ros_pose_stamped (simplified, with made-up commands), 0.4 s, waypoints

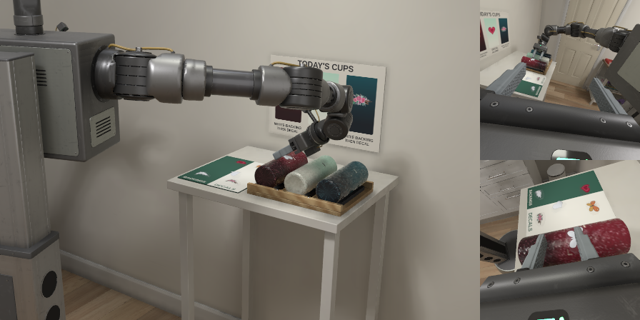R 501 -511 98, 25 79 -56, 95 -30 0, 48. L 480 94 343, -20 -98 -7, -98 20 2, 110. Base. Camera -1192 -873 640, 91 27 -31, 28 -96 1
right_pose: {position: {x: 0.5015, y: -0.5110, z: 0.0975}, orientation: {x: -0.712, y: -0.524, z: -0.377, w: 0.276}}
right_gripper: {position: 0.0476}
left_pose: {position: {x: 0.4805, y: 0.0942, z: 0.3431}, orientation: {x: 0.469, y: -0.562, z: 0.425, w: 0.533}}
left_gripper: {position: 0.1100}
base: {forward: 0.0000, left: 0.0000, turn_left: 0.000}

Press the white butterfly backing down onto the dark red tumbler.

right_pose: {position: {x: 0.5022, y: -0.5105, z: 0.0856}, orientation: {x: -0.712, y: -0.524, z: -0.377, w: 0.276}}
left_pose: {position: {x: 0.4819, y: 0.0946, z: 0.3423}, orientation: {x: 0.469, y: -0.561, z: 0.425, w: 0.533}}
base: {forward: 0.0002, left: 0.0000, turn_left: 0.000}
